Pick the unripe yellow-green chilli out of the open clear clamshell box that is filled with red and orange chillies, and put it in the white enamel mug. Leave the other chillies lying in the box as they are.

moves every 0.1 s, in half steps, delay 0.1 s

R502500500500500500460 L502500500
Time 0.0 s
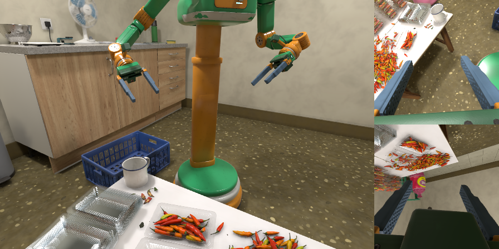C523 R465548423556556439581479555080e454482491 L567538442429561465479528594080e591499510

R502500496500498504460
R505500490497494510460
R509498481497488518464
R512498473494484524500
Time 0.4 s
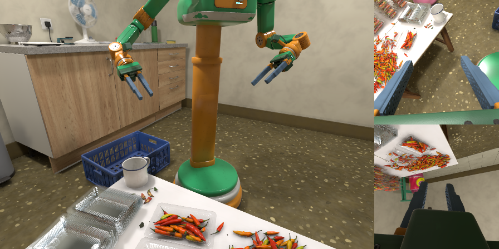C523 R466548421555559441580485559013e453481490 L567538442429561465479528594080e591499510

R514498467494480528500
R515498463494480532500
R515498463494478532500
R515498463492478531500
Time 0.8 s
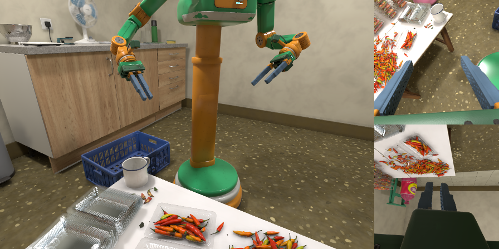C523 R469548414550568446571504570012e449478486 L567538441429561465479528594080e591499510

R515498463492480531500
R515496463492480531500
R515496463494478532500
R515496463494478532500
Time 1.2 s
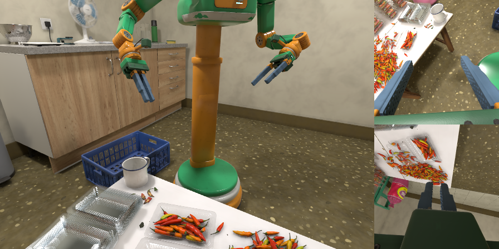C523 R471548406541576450556522580012e444474478 L567538441429561465479528594080e591499510

R515496463494480532500
R515496463494480532500
R513496463494480532500
R511494463492480531500
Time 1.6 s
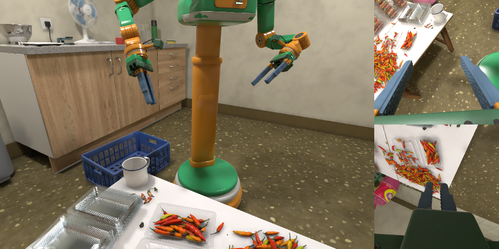C523 R474547398530583453536536586012e443471468 L567538441429561465479528594080e591499510

R511494465492480531500
R511496465494480532500
R511494463494480530500
R511494461494480532500
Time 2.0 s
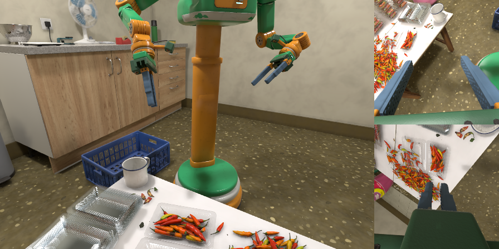C523 R477547390518586453514545588012e446476461 L567538441429562465479528594080e591499510

R511494463494480532500 L500500502
R511494463494478532500
R511494465494478532500
R513494465494480532500
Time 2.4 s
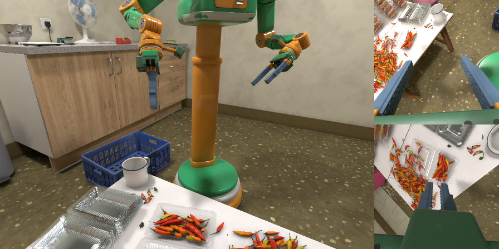C523 R479546381506587451488549586012e452481454 L567538441429562465479528594080e591499510

R513494463494480530500
R513494463494480530500
R513492463494480532500
R513492463492478531500
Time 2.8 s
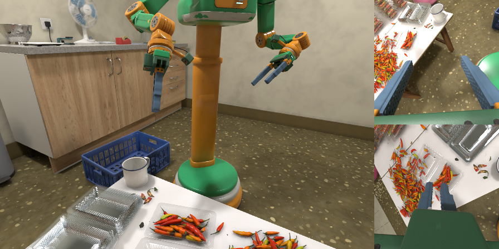C523 R481545373494585448465547581012e459484447 L567538441429561465479528594080e591499510

R515492463494480530500
R515494463494482526500
R515494463497486518500
R517494463
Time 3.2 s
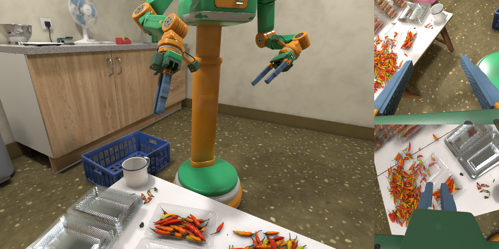C523 R484544364486581443446541573012e466485441 L567538441429561465479528594080e591499510

R514496473498498502500
hold
hold
hold
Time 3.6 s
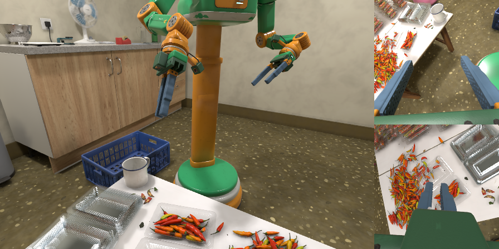C523 R486543361485581443444541572012e469485438 L567538441429561465479528594080e591499510

hold
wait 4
R500500504 L500502502
R500504504 L500506502
R500514502e500512496 L500514502e500514498
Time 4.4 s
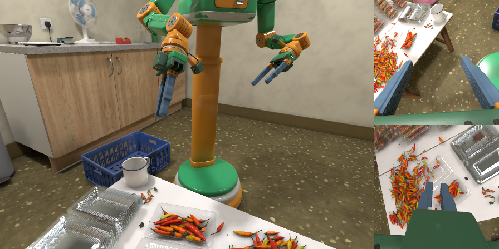C523 R486544361485581443445542572012e469486439 L567538441429561465479528594080e591499510

R500524502e500524496 L500524502e500528498
R500532500e498536496 L500532500e502538500
R500540502e502540498 L500540500e502542498
R500550502e504544498 L502550502e500544498
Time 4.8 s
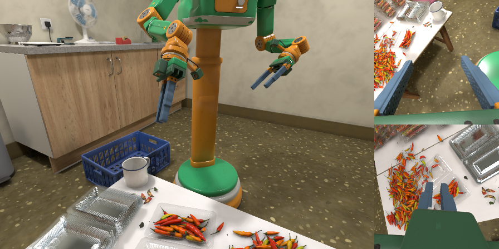C523 R486549361485581443445541572012e469492438 L567544441429561465479528594080e591506510

R502550502e506544498 L502552502e498544498
R502548502e504544498 L500550502e500544498
R500544502e502544498 L500544502e500544500
R500542502e502544498 L500542502e500544500
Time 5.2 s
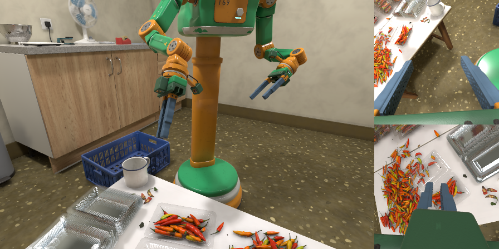C523 R486560361485581443445541572012e470501438 L567555441429561465479528594080e591515510

R500540502e502544498 L500542502e500544498
R500542502e502544498 L500544502e500544498
R500542502e502542498 L500542502e500544500
R500542502e502542498 L500544502e500542500
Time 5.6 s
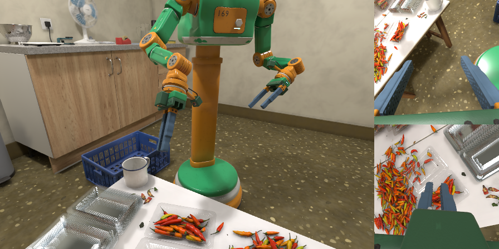C523 R486569361485581443445541572012e470511438 L567564441429561465479528594080e591524510

R500540500e502542498 L500542502e502542498
R500538502e502542498 L500540502e502542498
R500540502e502542498 L502542500e500542498
R500540502e502540498 L502542502e500542498
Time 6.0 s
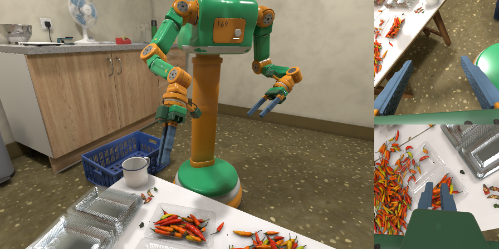C523 R486578361485581443445542572012e470519439 L567572441429561465479528594080e591533510

R500540502e502542498 L500538502e500542500
R500540502e500542498 L500540502e500542500
R500540502e502542498 L500542500e500542498
R500542502e502542498 L500542500e500542498
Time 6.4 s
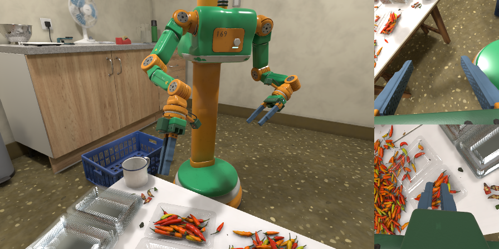C523 R486587361485581443445541572012e470528439 L567581442429561465479528594080e591542510

R500540502e502542498 L500540502e500542500
R500540500e502542498 L500542502e502542500
R500540500e500542498 L500542502e502542500
R500542502e502542498 L500542502e500544498
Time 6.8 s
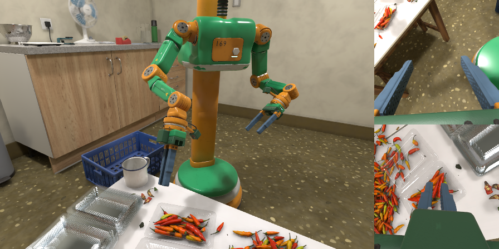C523 R486595361485581443445541572012e470537438 L567590441429561465479528594080e591551510

R500540502e500542498 L500540502e500542498
R502538502e500540498 L500538500e500542498
R500530502e498538498 L500532500e502542500
R500520502e498532498 L500522502e502534500
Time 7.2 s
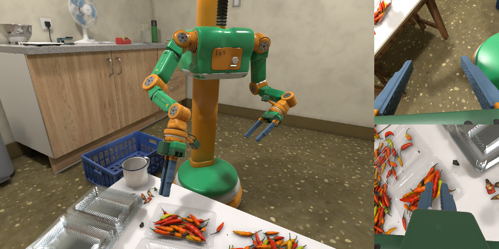C523 R486604361485581443445541572012e469545438 L567598441429561465479528594080e591559510

R500510500e500518498 L500512502e502518500
Re502504498
hold
hold
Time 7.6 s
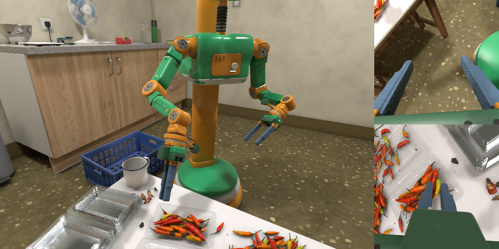C523 R486606361485581443445541572012e469547438 L567600441429561465479528594080e591562510

hold
R500518498
R501534492500498500500
R501538490500496500500
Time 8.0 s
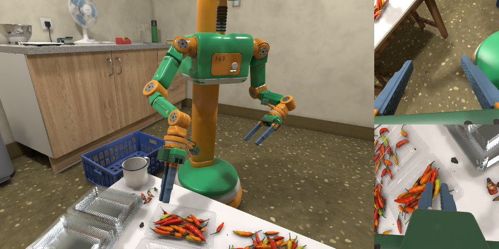C523 R486609360486581443444541572012e471548438 L567600441429561465479528594080e591562510

R501532490
R500524494
R502514496
R500506498
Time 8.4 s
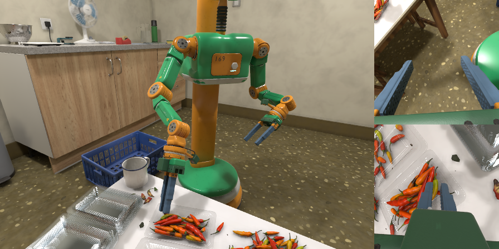C523 R486615358486580442444542571012e475549437 L567600441429561465479528594080e591562510

R500502500
hold
hold
R500502498
R502506496502500500500
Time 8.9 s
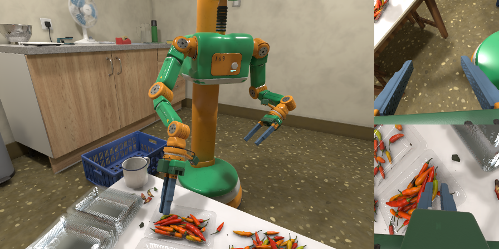C523 R486615357486580442444542571012e475549436 L567600441429561465479528594080e591562510

R502506496
hold
R500502500
hold
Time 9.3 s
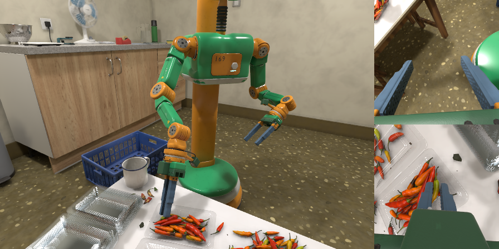C523 R486616357486581443443541572012e477549435 L567600441429561465479528594080e591562510

R500500502500500500497
hold
R500500502500500500497
hold
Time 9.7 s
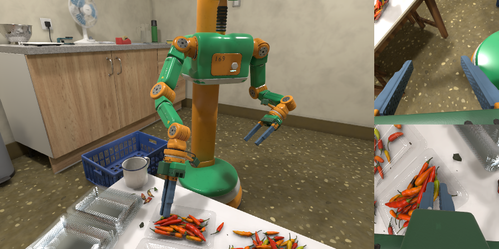C523 R486616357486581443443541572008e477549435 L567600441429561465479528594080e591562510

R498496502
R498490506
R497480512498500500500
R495472514
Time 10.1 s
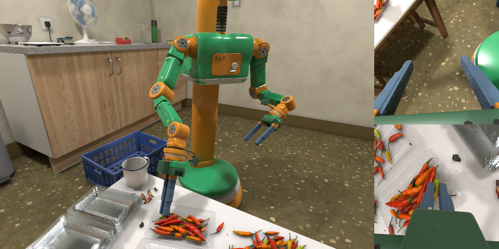C523 R486614358486581443443541571007e474549437 L567601441429561465479528594080e591562510

R495462514
R495448514
R495446514
R497454510
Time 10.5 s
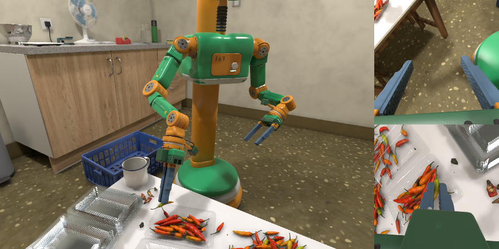C523 R485605361487581442443541571007e468547439 L567600441429561465479528594080e591562510

R500470506
R500486502
hold
hold
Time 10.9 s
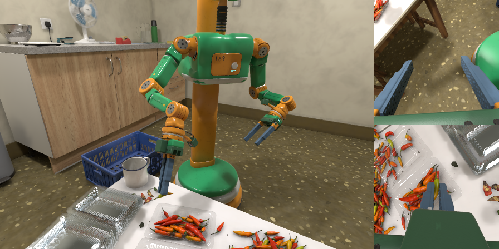C523 R485601361486581443443541571007e466546439 L567600441429561465479528594080e591562510

hold
R493490512504504496500e486490499
R484480523509506493500
R471470540515510489500
R462466551521514483500
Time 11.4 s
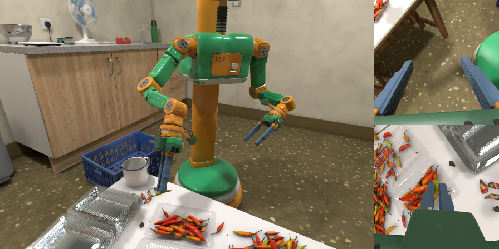C523 R483598365488584446447540575007e461543440 L567600441429561465479528594080e591562510

R456464561525516482500
R451466565525516482500
R449474569527516482500
R449482573528516480500
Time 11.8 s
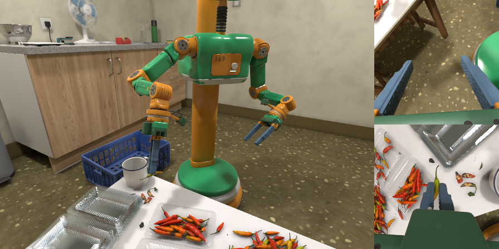C523 R473591377494592462461533586007e451535445 L566600441429561465479528594080e591562510

R449492574528514480500e454442533
R449500574527514482500
R453508569527514484500
R457514563523514484500
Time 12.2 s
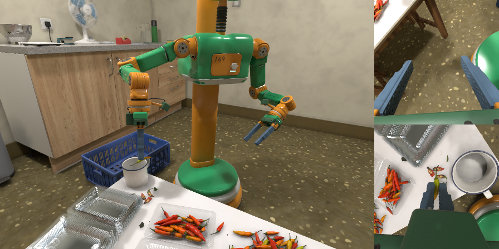C523 R462590392505598480474521594007e442523452 L566600441429561465479528594080e591562510

R468516550517508489500
R480512533508504495500
R489506517e497500508
R495502510
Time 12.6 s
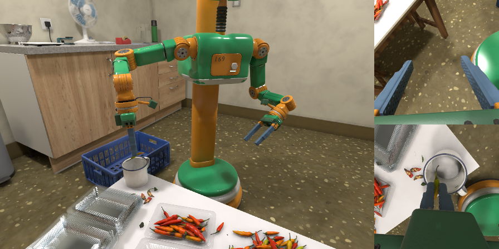C523 R456593400512599489481513597007e441521455 L566600441429561465479528594080e591562510

hold
hold
R498514504
R496532506
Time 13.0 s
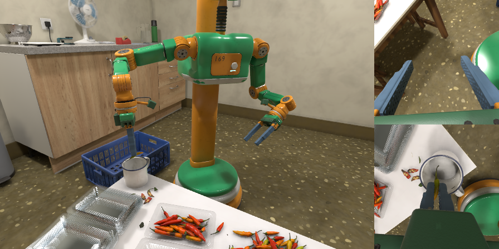C523 R456593401511599489481513597007e441520456 L566600441429561465479528594080e591562510

R494548504
R496560502
R498562502500500502500
R500558502
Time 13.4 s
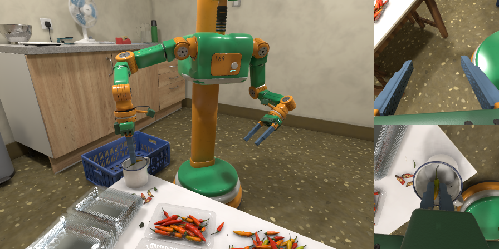C523 R455605402511599490481512597007e443528455 L566600441429561465479528594080e591562510

R500546500
R500536502
R500524502
R500516502
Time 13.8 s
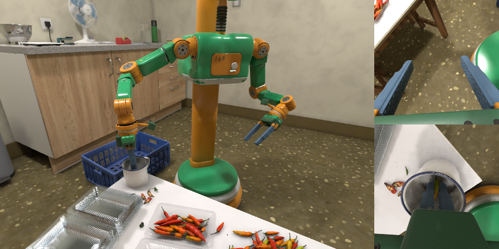C523 R455614402511599490481512597007e446534454 L566600441429561465479528594080e591562510

R500508500
hold
hold
hold
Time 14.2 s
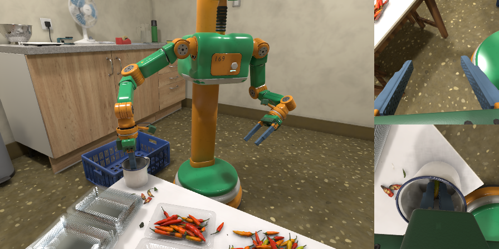C523 R455616402510599489481512597007e446535454 L566600441429561465479528594080e591562510

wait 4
R500498502500500500512
hold
hold
R502498500
